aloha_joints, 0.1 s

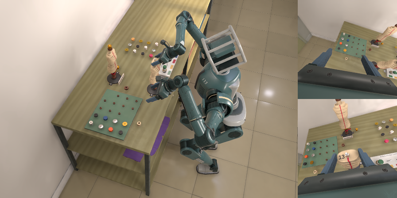R joints 130 32 -94 122 -98 97 101, 433 -114 291, 71 -19 -68, -26 -97 0, 64. L joints 139 64 -88 114 -83 87 43, 433 258 397, 72 -13 -68, -17 -98 0, 91. Torso joints 245. Base. Camera 364 1243 1585, 5 -62 -78, -100 -8 0
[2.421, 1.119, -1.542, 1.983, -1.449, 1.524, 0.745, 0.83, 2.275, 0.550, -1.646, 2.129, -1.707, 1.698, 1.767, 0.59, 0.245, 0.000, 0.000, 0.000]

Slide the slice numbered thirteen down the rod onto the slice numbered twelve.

[2.421, 1.119, -1.542, 1.983, -1.449, 1.524, 0.745, 0.83, 2.257, 0.549, -1.657, 2.145, -1.720, 1.692, 1.784, 0.50, 0.245, 0.000, 0.000, 0.000]
